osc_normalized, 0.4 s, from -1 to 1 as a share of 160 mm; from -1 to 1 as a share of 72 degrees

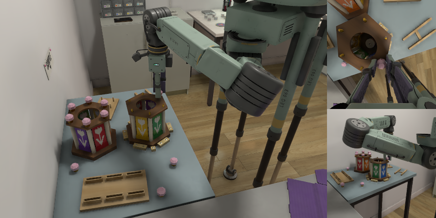R 487 -154 161, 0 0 -100, -74 -68 0, 24. Base. Camera 958 420 617, -53 -61 -59, -76 66 -1

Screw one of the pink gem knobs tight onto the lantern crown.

[-0.006, -0.006, -0.002, -0.001, 0.000, -0.705, 1.00, 0.000, 0.000, 0.000]
